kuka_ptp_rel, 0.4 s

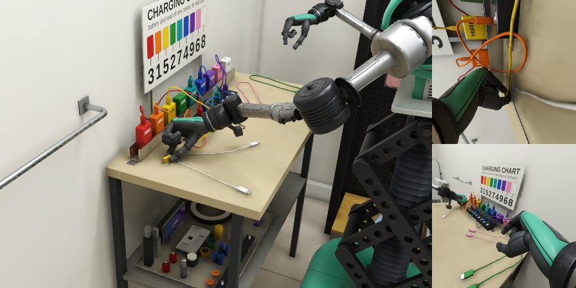R joints 8 30 21 95 90 -82 -36, 461 -303 163, 6 62 -78, 79 45 42, 12, tips 15 28 124, 15 66 126, 7 43 74, -10 40 66, -21 39 60. L joints 51 46 -77 82 -5 -57 38, 596 345 13, 27 71 -65, -95 32 -4, 0, tips 14 -34 125, 16 -54 126, 6 -44 74, -10 -40 66, -22 -39 59. Torso joints 309. Base. Camera 20 1405 744, 33 -80 -50, -91 -40 4

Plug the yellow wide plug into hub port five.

R: GRIP(12.1)
L: PTP_REL {A1 0.56, A2 1.12, A3 0.52, A4 2.06, A5 1.20, A6 -0.97, A7 -1.28}
L: SET_thumb({thumb_x 0.0, thumb_y -1.5, thumb_z -0.4})
L: SET_index({index_x -0.2, index_y -1.1, index_z 0.0})
L: SET_middle({middle_x 0.0, middle_y -0.1, middle_z -3.8})
L: SET_ring({ring_x 0.0, ring_y 0.1, ring_z -2.8})
L: SET_little({little_x 0.9, little_y -1.1, little_z -3.4})
